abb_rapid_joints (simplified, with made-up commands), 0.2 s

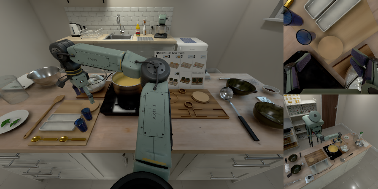R joints 13 112 -83 89 -68 97 -62, 660 299 83, 0 0 -100, 63 78 0, 111. Torso joints 618. Base. Head 0 40. Camera 241 0 457, 77 0 -64, 0 -100 0
MoveAbsJ [13.4,112.0,-83.2,89.4,-68.0,96.5,-62.2], v10, fine, tool0;
g_MoveTo 110.7;
Set_torso [617.8];
Set_base [0.0,0.0,0.0];
Set_head [-0.1,40.1];

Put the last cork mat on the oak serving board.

MoveAbsJ [13.9,110.5,-84.5,91.2,-69.3,94.8,-61.6], v100, fine, tool0;
Set_base [-0.2,0.0,0.0];
